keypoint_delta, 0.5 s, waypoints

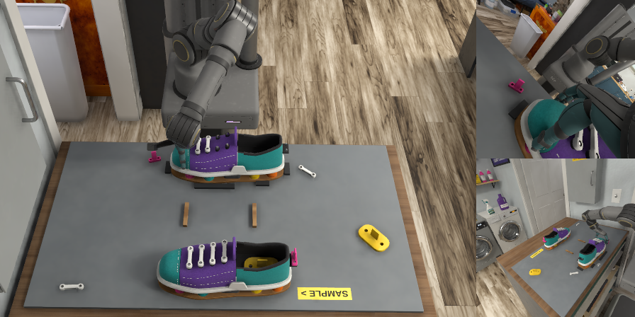R -131 1068 973, -1 100 0, -2 0 100, 69, tips 13 -5 105, 17 74 105, 4 80 105. Base. Camera 1997, 1 75 67, 100 -1 0

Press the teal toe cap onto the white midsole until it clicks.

R500508500499500520500500481t501539498i499475496m500486499 B500500500
